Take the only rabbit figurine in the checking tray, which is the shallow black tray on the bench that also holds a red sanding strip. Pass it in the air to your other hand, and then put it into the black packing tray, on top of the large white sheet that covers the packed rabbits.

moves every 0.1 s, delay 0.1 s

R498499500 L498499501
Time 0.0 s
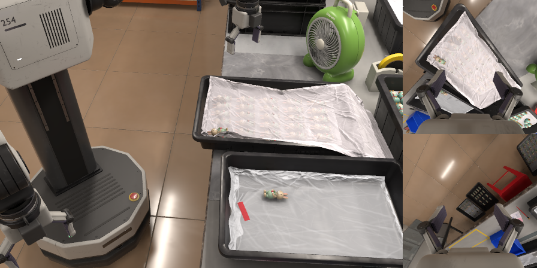C544 R425658337500600500578500563096e379570393 L531657507500600500577500563096e500580576

R498497501 L498496501
R499491501e502494499 L498489501e500488496
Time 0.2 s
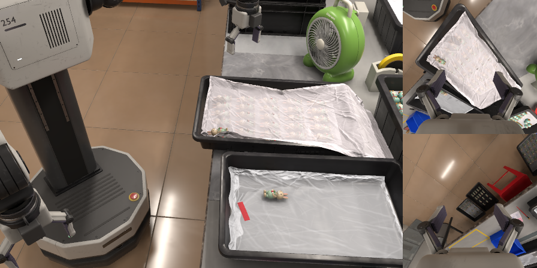C544 R425658337500600500578500563096e379570393 L531657507500600500577500563096e500580576

R499482501e502486499 L499481501e501478496
R498475500e501480499 L498475501e500473496
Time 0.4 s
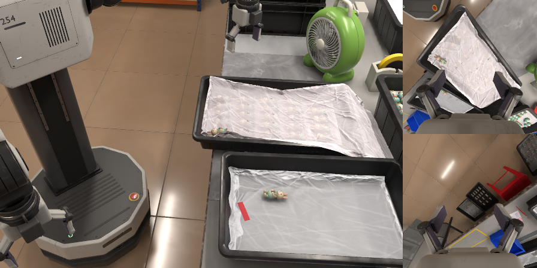C544 R425655337500600500578500563096e379568393 L531654507500600500577500563096e499579576

R498473500e501480499 L498473501e499473496
R498474500e501481499 L498474501e499473496
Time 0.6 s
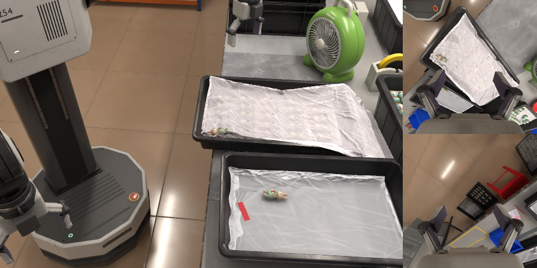C544 R425651337500600500578500563096e379563393 L531650507500600500577500563096e499574576

R499478500e502482499 L498477501e500475496
R499480500e502482498 L499479500e501476496
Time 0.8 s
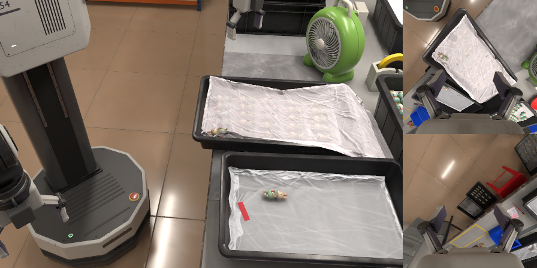C544 R425644337500600500578500563096e379558393 L531643507500600500578500563096e499569576

R499484501e503484498 L499484500e502478496
R498491501e502492498 L498491501e502486496
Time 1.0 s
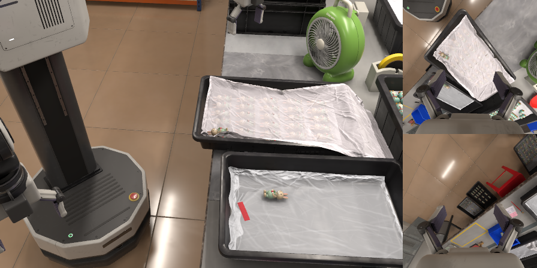C544 R425640337500600500578500563096e379554393 L532639507500600500578500563096e499564576

hold
hold
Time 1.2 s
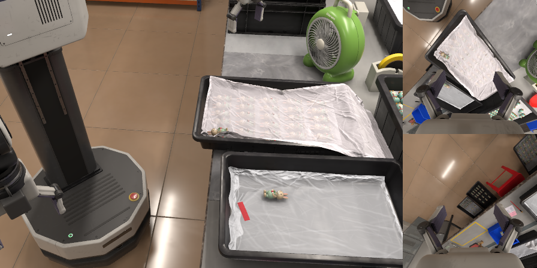C544 R425639337500600500578500563096e379551393 L531638507500600500577500563096e500561576

hold
hold
R502500504501503500468 L498502494500504500460
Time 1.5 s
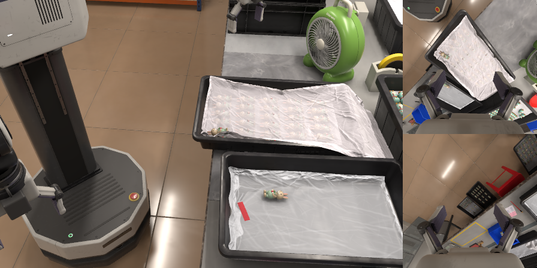C544 R425639337500600500578500563096e379551393 L531638507500600500577500563096e500562576

R506502508502505501500 L499506487500508499460
R510505510503508502500 L500508481500512499460
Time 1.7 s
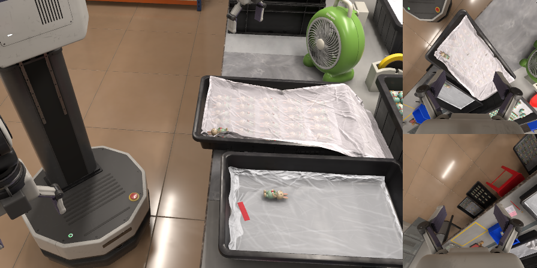C544 R426639338500600501579500562093e380551393 L531639506500600500579500561096e500560574

R513505512504510503500 L501510477499516500460
R514505514504511503500 L500511475499518500500
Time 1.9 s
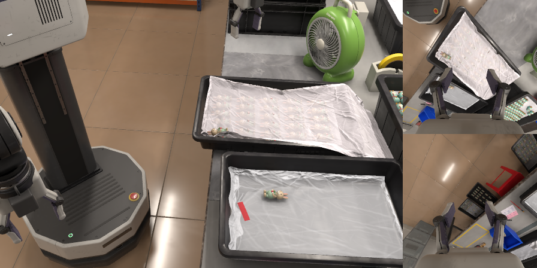C544 R428640340498600503582500558064e382553393 L532641502500600500584499555060e500554567

R514504515505512502500 L500511475499519499500
R512504514505513502500 L500511476498519499500
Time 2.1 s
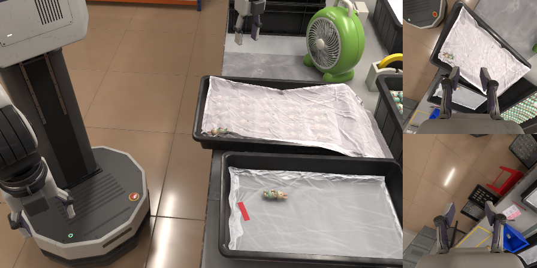C544 R430641342496600505585500553064e385556394 L532643498500600500589500546045e500549558

R512504514505513502500 L499510476498519500500
R512504514505512502500 L499510477499519500500
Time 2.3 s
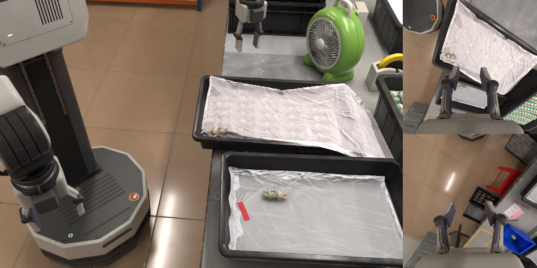C544 R435643345495599510591500542064e387558395 L532646491500600500595500531045e501546549

R512504513506512501500 L500510478499519500500
R511504512506512501500 L500510478498520500500
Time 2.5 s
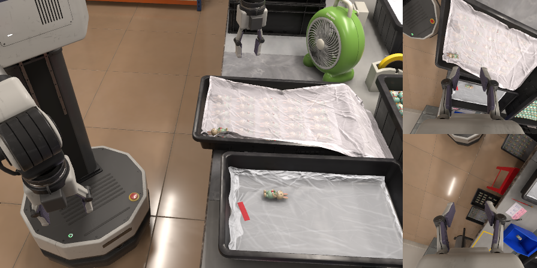C544 R437643348494599514594501534064e390561395 L533648486500600499599500517045e501544540

R511504513505512501500 L500509479498520500500
R511504513505512501500 L499509480499519500500
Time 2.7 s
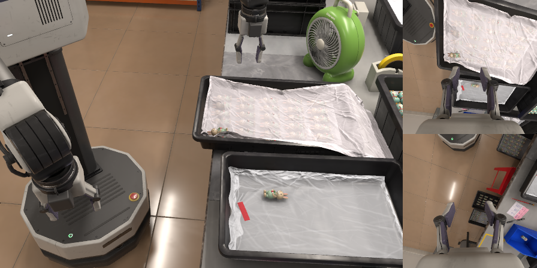C544 R440645351495598518597500525064e391564395 L533651482500600499600500503045e501544533

R510504513506512500500 L499509480499519500500
R510503512506513500500 L500509479499519500500
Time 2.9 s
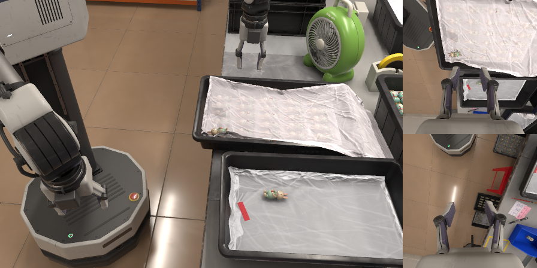C544 R443645353495598521598501519064e393566395 L533652478499600498600500492045e500544526

R510503512506513500500 L500509479498519500500
R511503511506512499500 L500509480498519500500
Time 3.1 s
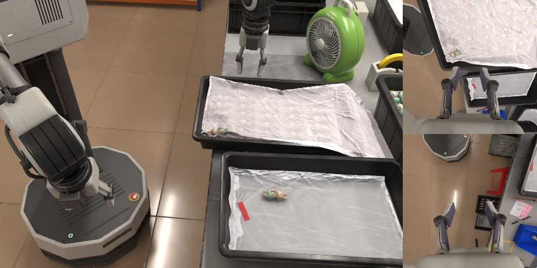C544 R446646356498596527600501507064e394568395 L533655473499600498597501475045e500545519

R511503512506512499500 L500509481499519500500
R510504512505512499500 L499509481499519500500
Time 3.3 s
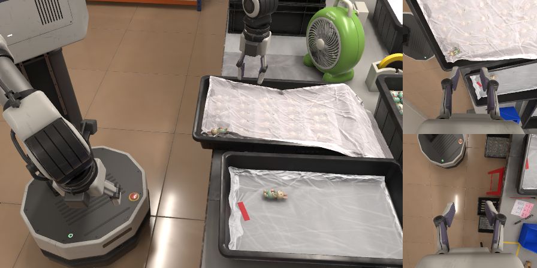C544 R448647358500595530600500500064e394570394 L534657469498600498594501465045e500546514

R510504512505512499500 L499509481499519500500
R511503512506513499500 L499509481499519500500
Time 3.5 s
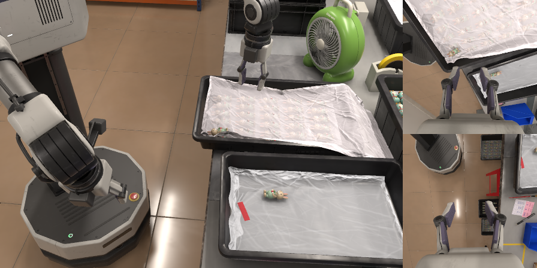C544 R451648361504594534599500489064e395572395 L534659464498600498586501449045e499548508

R511503512506513499500 L500509481499519500500
R511503512505512498500 L500510480499519500500
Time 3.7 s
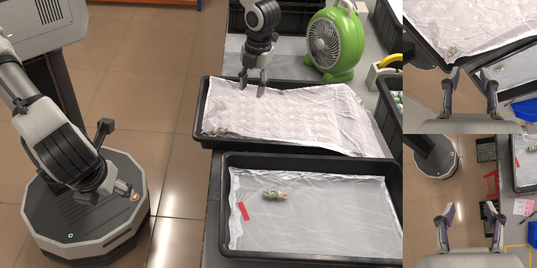C544 R453649362506593537598500482064e396573395 L534661461497600498580501440045e499550503

R511503512505512498500 L499511481499519500500
R511503513505512497500 L499511481499519500500
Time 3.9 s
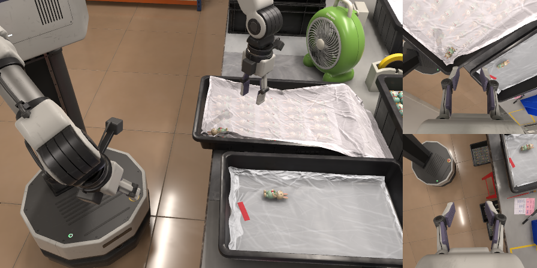C544 R457650365512591540596501471064e396573395 L534664456496600498568501427045e498553498

R511504513505512497500 L500511481499519500500
R511503512505512497500 L500512480499519500500
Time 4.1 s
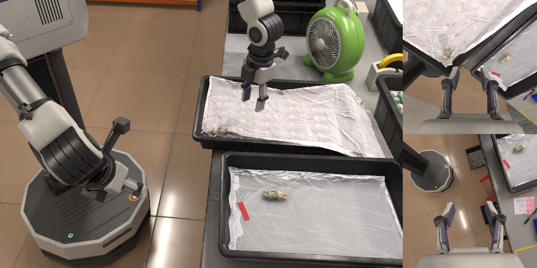C544 R460651368517589542593500463064e397573396 L534667451496600498557501418045e497556493

R512503512505513497500 L500514480499519501500
R513504513505513497500 L500515480499518501500
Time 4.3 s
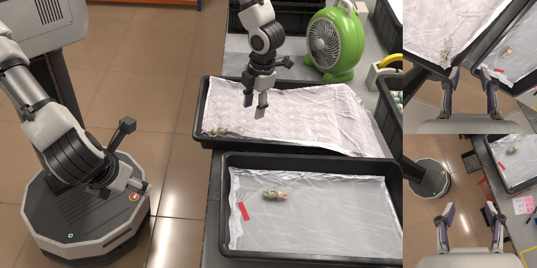C544 R463652370522587544589500455064e397572397 L535670447495600499545501411045e497559488

R513504513505513497500 L500516481499519500500
R514504514505512496500 L499518482499519500500
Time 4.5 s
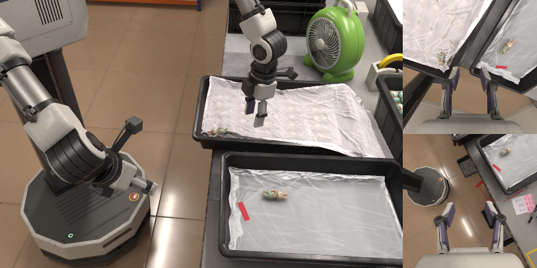C544 R465653372527586544585500448064e398572398 L535672444494600499536501407045e496564484

R514504514504512496500 L499520483499519500500
R513504514504511496500 L499523487499517500500
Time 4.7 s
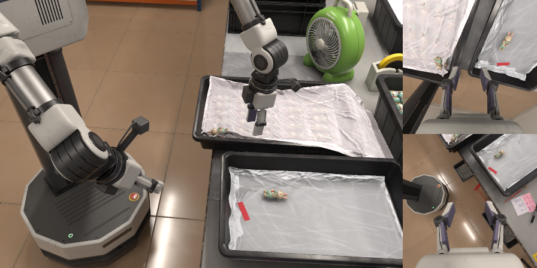C544 R469654376534583544579500439064e399571399 L535677439494600500519501402045e496569480

R512503513503510497500 L499523491499515500500
R510503511503508497500 L499520496499511500500
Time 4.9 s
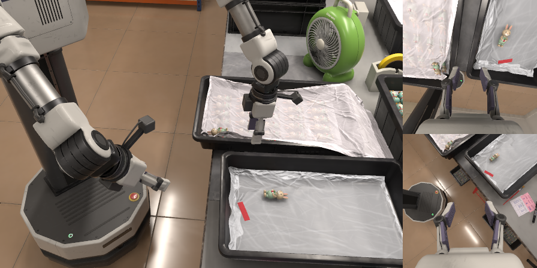C544 R472655378540581544574500432064e400570401 L535682436493600500506501400045e496575477

R508501508502506498500 L499516500499507500500
R503500504501503499500 L499508501
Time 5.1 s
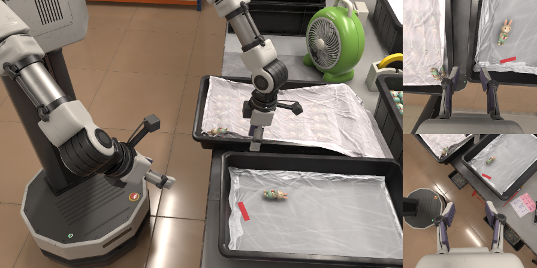C544 R475656381544579543569500428064e401570402 L535687434493600501497500400045e496579475

R499499502500501499500 L499501501500501499500
hold
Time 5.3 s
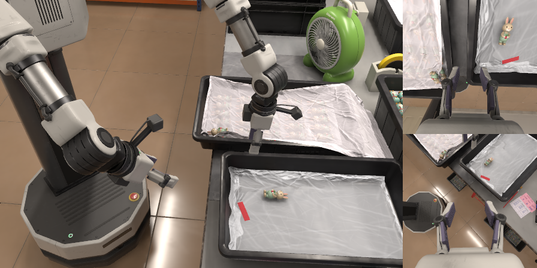C544 R476656382545579542567501426064e401570403 L536689434492600500494500400045e496581475

hold
L498499500
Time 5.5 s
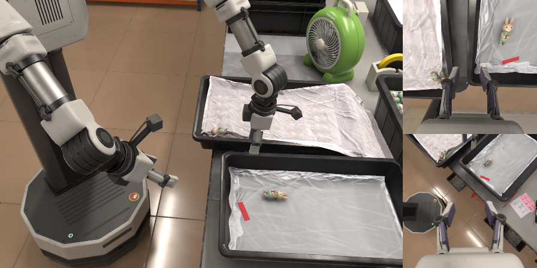C544 R476656382546578542567500426064e401570403 L536689435493600501494500400045e496581475

hold
R498499501 L498499500
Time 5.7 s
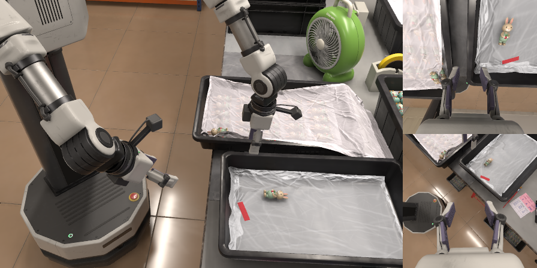C544 R476656382546578542567500426064e401570403 L535689434493600501494500400045e496581475

R497498501 L497498501
hold
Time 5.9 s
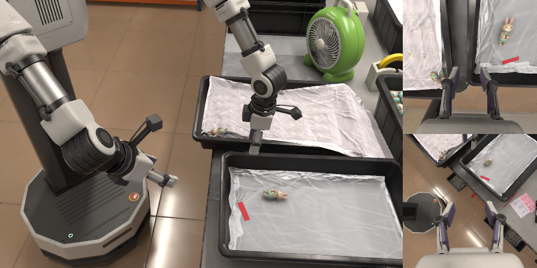C544 R476656382546578542567500426064e401570403 L535689434493600501494500400045e496581474

hold
R498499501
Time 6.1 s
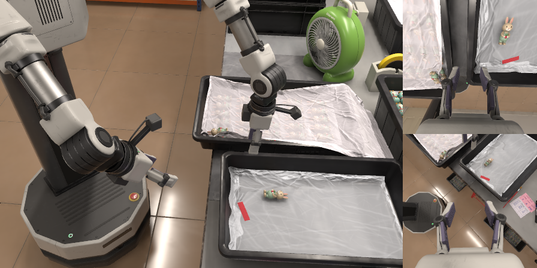C544 R476656382546578542567500426064e401569403 L535689435493600501494500400045e496581475

hold
L498503500
L498509499
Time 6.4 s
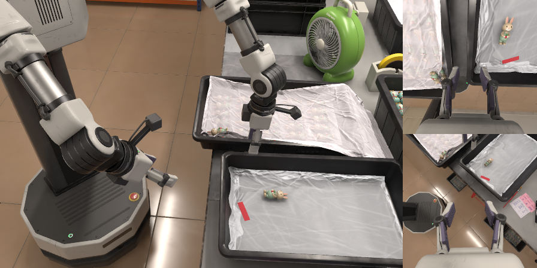C544 R476656382546578542567500426064e401569403 L535689435493600501494500400045e496581475

L499516499
L499520499
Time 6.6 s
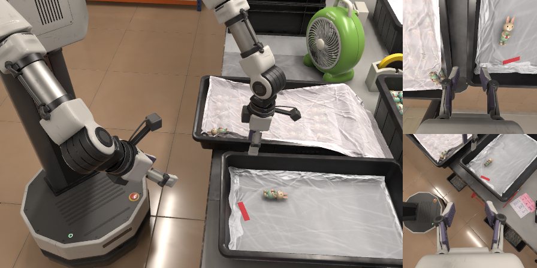C544 R476656382546578542567500426064e401569403 L535691434493600501494500400045e496583474

L499521500
L499517500
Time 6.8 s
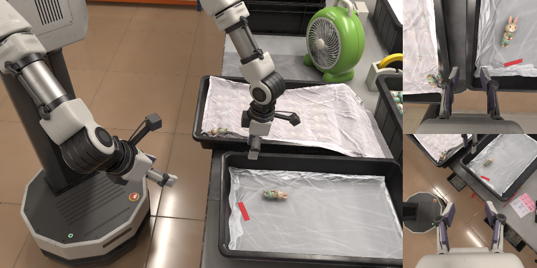C544 R476656382546578542567500426064e401569403 L535696434493600501494500400045e496587473

L498512501
L498508501
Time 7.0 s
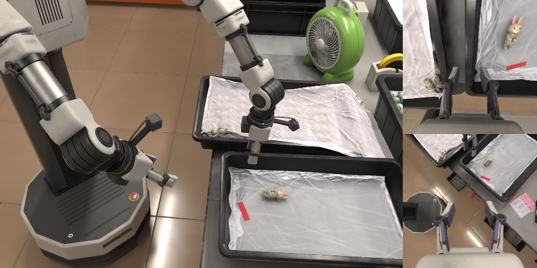C544 R476656382546578542567500426064e401569403 L535700434493600501494500400045e496591473

L499504501
hold
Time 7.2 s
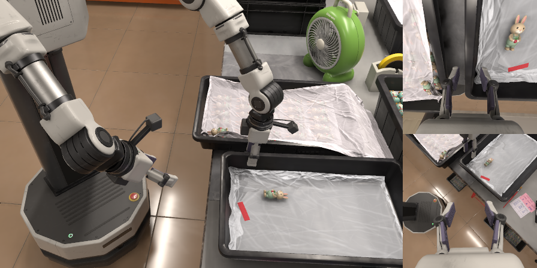C544 R476656382546578542567500426064e401569403 L535702434493600501494500400045e496592472

hold
hold
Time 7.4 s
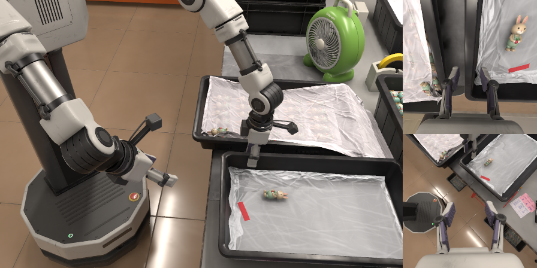C544 R476656382546578542567500426064e401569403 L535702434493600501494500400045e496593472

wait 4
L498498501500500500464
hold
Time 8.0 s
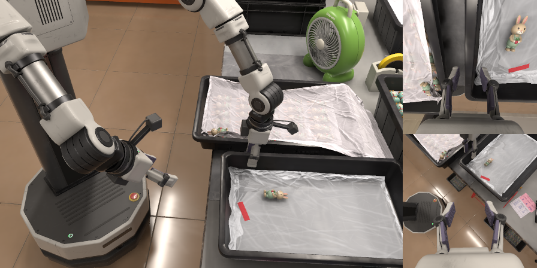C544 R476656382546578542567500426064e401569403 L535702434493600501494500400045e496593472

hold
hold
